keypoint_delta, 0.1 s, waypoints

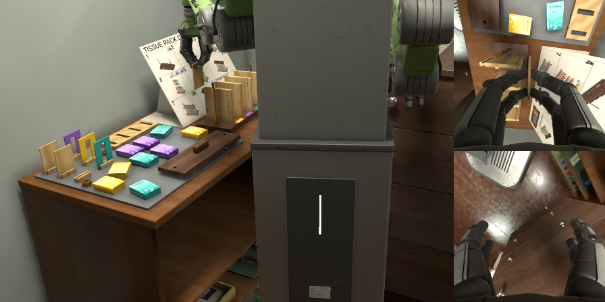R 451 524 1477, 0 100 0, -32 0 95, 126, tips 18 -74 147, 18 74 147, -18 74 147, -18 -74 147. L -125 457 1724, -1 100 -1, -89 0 45, 0, tips 18 7 146, 18 -7 146, -18 -7 146, -18 7 146. Base. Camera 672, -3 41 91, 100 7 0

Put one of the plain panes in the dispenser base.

R500500500 L546486560500500503500500503t500481490i500526485m500527484r500473484 B500500500
